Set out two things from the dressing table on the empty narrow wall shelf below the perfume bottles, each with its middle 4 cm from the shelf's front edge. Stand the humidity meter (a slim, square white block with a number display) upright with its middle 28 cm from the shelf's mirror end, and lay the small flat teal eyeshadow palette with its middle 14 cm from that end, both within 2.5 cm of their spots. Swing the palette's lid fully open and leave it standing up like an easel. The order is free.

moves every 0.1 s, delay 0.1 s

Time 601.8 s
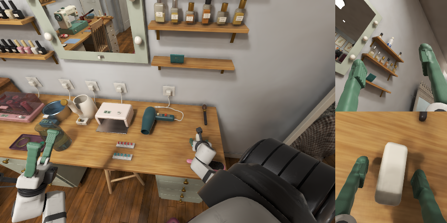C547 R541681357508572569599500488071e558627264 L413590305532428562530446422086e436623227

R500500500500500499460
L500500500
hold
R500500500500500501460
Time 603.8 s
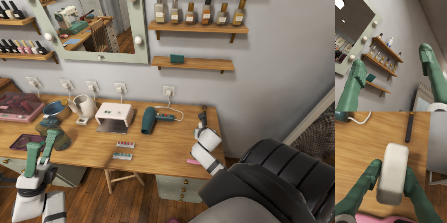C547 R541653362510572569599496490031e566623274 L413589305532428562530446422086e436623227

R499460533500499495500
R499458531500498494500
R499457531500498495500
R499457531500499496500
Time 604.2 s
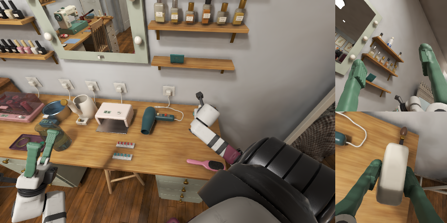C547 R541635376514571569599487492031e569615296 L413590305532428562530446422086e436623227

R500458530500499496500
R501457529500499496500
R501457528500500498500
R502457527500501500500
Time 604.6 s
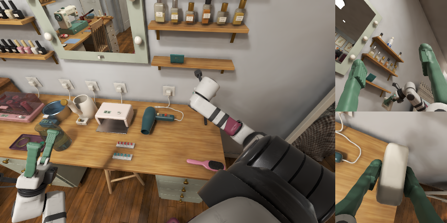C547 R541616389517571569598482494031e569601313 L413590305532428562530445422086e436623227

R503456528500501502500
R503457528501502505500
R504457528502502508500
R504459528502502509500
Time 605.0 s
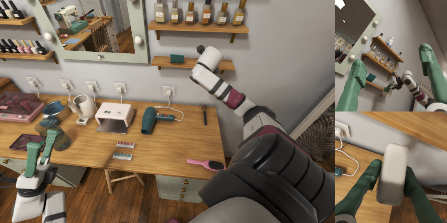C547 R543597402515572568599487491031e569585324 L413590305532428562530445422086e436623227

R504467522502502509500
R503477515502501507500
R502488507501501504500
R501496502
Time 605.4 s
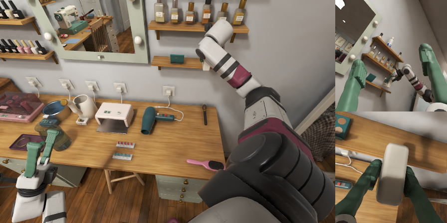C547 R544584411508572569599499489031e568577328 L413590305532428562530446422086e436623227

hold
hold
hold
hold
R501502515
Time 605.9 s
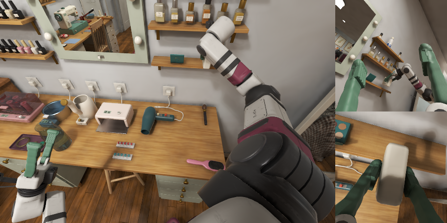C547 R544584411508572569599500488031e568577328 L413590305532428562530446422086e436623227

R503505530
R502507536
R501507535501500500500
R502507530
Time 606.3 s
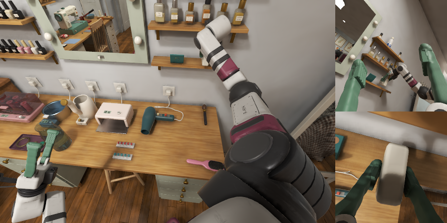C547 R546587425508572568599500489031e553576334 L413590305532428562530445422086e436623226

R502507522
R501508513
R501509506
R501506502500499500500
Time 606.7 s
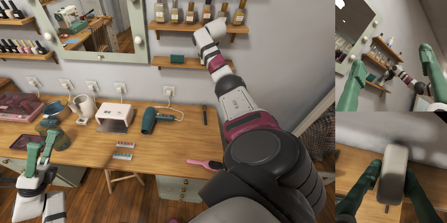C547 R546590432508572569599500488031e546574337 L413590305532428562530445422086e436623227

hold
R500501500500500500500
hold
hold
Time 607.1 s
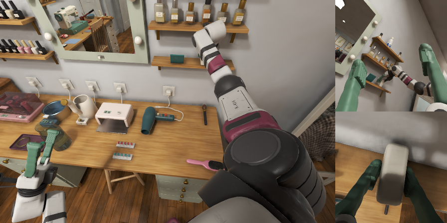C547 R546591433508572569599500489031e545574337 L413590305532428562530446422086e436623227

R500501500500500500529
hold
hold
hold
hold
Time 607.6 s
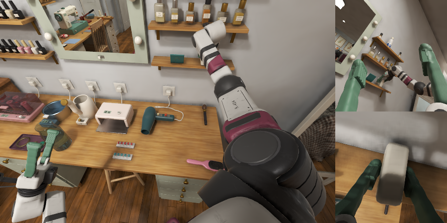C547 R546592433508572569599500489040e545574337 L413590305532428562530446422086e436623227

hold
hold
hold
R500499499
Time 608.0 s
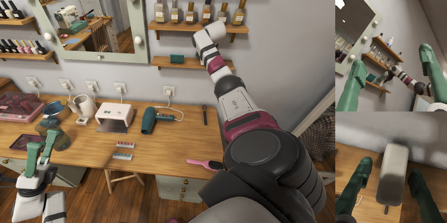C547 R546592433508572569599500489060e545574337 L413590305532428562530446422086e436623227

R500497492
R499495484
R499493478
R498493474500500501500
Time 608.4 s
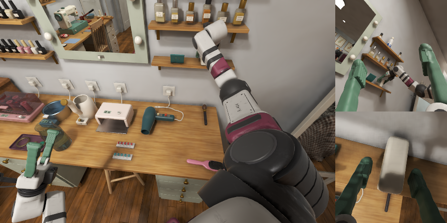C547 R546590427508572569599500489060e553578334 L413590305532428562530446422086e436623227

R497493471
R497493471
R497495474499500500500
R497497479
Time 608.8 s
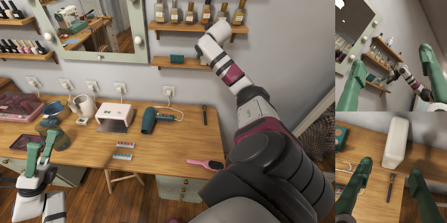C547 R545587416508571570599500489060e562579330 L413590305532428562530446422086e436623227

R498498489
R499499497
hold
hold
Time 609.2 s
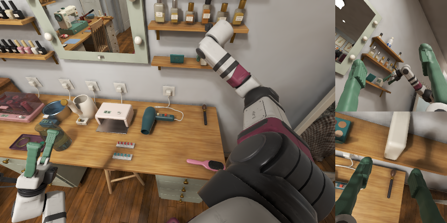C547 R544586412507572569599500489060e567578328 L413590305532428562530446422086e436623227

hold
hold
R501499499
hold
R500499500
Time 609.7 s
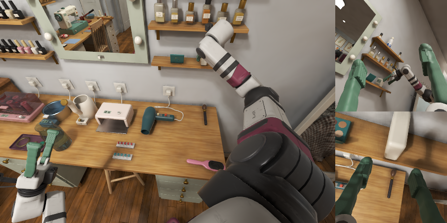C547 R544586412507572569599500489060e568578328 L413590305532428562530446422086e436623227

hold
hold
hold
hold
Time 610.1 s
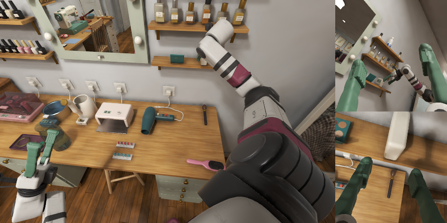C547 R544586412507572569599500489060e568578328 L413590305532428562530446422086e436623227

hold
hold
hold
hold
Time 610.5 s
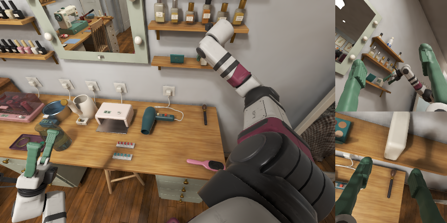C547 R544586412507572569599500489060e568578328 L413590305532428562530446422086e436623227

done
